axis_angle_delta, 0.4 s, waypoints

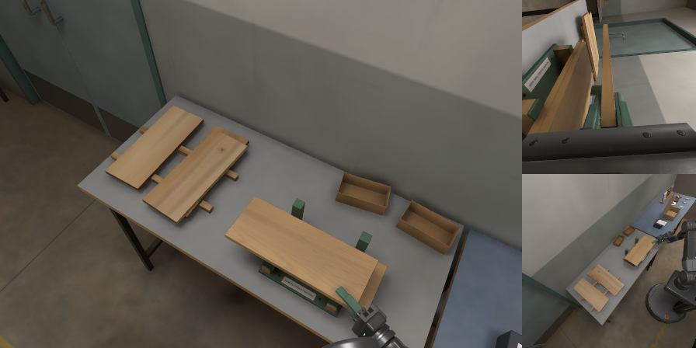R 514 -201 180, 38 93 -3, 1 3 100, 16. Base. Camera 124 -196 1148, 51 31 -80, 52 -86 0

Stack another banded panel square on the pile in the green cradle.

position: 0.5 -3.8 -0.3; rotation: 0.77 -0.56 -0.29 2.2; gripper: 0.0
base: 0.0 0.0 0.0
